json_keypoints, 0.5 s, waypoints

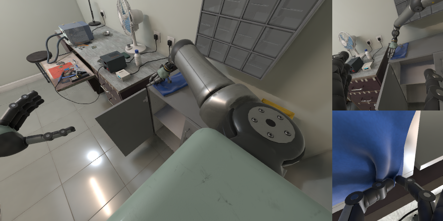R 685 -517 819, 41 29 -87, 10 93 36, 2, tips 0 2 138, 23 104 128, 0 21 149, -23 49 147. L 528 50 1088, 22 -97 -8, -89 -16 -43, 126, tips 0 76 145, 23 -74 147, 0 -74 147, -23 -74 147. Camera 110 -54 1391, 45 -44 -78, -69 -72 0
{"right": {"points": [635.5, -551.3, 923.3, 683.6, -526.8, 815.6, 685.9, -506.7, 823.3], "thumb": [0.0, 1.7, 138.3], "index": [23.0, 103.6, 128.3], "middle": [0.0, 21.1, 148.9], "ring": [-23.0, 48.8, 146.9]}, "left": {"points": [501.6, 166.6, 1097.7, 462.6, 38.1, 1056.4, 592.5, 61.6, 1119.0], "thumb": [0.0, 75.8, 144.9], "index": [23.0, -74.1, 146.5], "middle": [0.0, -74.1, 146.5], "ring": [-23.0, -74.1, 146.5]}}

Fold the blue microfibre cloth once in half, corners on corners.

{"right": {"points": [635.5, -550.9, 923.3, 682.8, -535.5, 812.2, 687.0, -497.6, 826.8], "thumb": [0.0, -4.0, 141.8], "index": [23.0, 104.9, 126.9], "middle": [0.0, 35.2, 147.0], "ring": [-23.0, 48.5, 147.0]}, "left": {"points": [501.5, 166.7, 1097.6, 462.6, 38.1, 1056.3, 592.5, 61.7, 1119.0]}}
